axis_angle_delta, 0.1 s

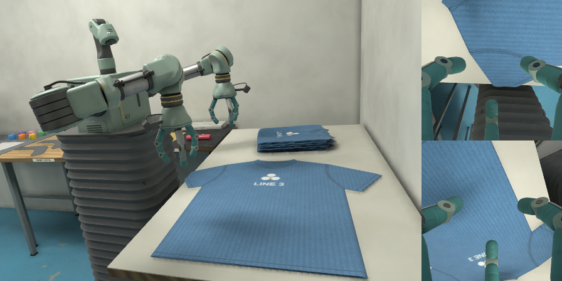R 441 -293 206, 0 0 -100, -57 82 0, 73, tips 0 -47 147, 37 22 147, -37 22 147. L 462 107 221, 0 0 -100, 57 -82 0, 73, tips 0 47 147, 38 -22 147, -37 -22 147. Base. Camera 823 -1019 471, -35 90 -27, 94 33 -12

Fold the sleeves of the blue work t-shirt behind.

right position: 1.3 -2.3 -1.7; rotation: 0.01 0.01 1.00 10.0; gripper: 5.8; thumb: 0.0 0.3 -0.1; index: -0.3 -0.2 -0.1; middle: 0.3 -0.2 -0.1
left position: 0.4 0.9 -1.9; rotation: 0.01 0.01 1.00 10.0; gripper: 6.3; thumb: 0.0 -0.4 0.0; index: -0.1 0.0 0.0; middle: 0.0 0.0 -0.1
